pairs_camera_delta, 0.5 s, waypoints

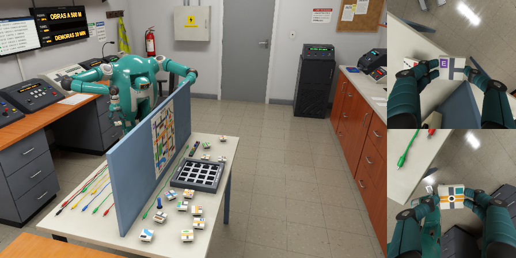R -546 -51 1989, 0 91 42, -89 19 -41, 44, tips 0 -31 145, 12 30 146, -12 30 146. L -106 -61 2066, 0 90 43, 96 -12 25, 44, tips 0 31 145, 12 -30 147, -12 -30 147. Base. Camera 910, -1 -90 -43

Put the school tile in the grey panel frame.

R: position x=+0 y=+0 z=+0 grip=-15 thumb thumb_x=+0 thumb_y=+13 thumb_z=-3 index index_x=+0 index_y=-11 index_z=-2 middle middle_x=+0 middle_y=-11 middle_z=-2 | L: position x=+10 y=-43 z=+71 rotation rx=+1.0 ry=+52.5 rz=+26.0 grip=-15 thumb thumb_x=+0 thumb_y=-14 thumb_z=-3 index index_x=+0 index_y=+10 index_z=-2 middle middle_x=+0 middle_y=+10 middle_z=-2 | base forward=+0 left=+0 turn_left=+0.0
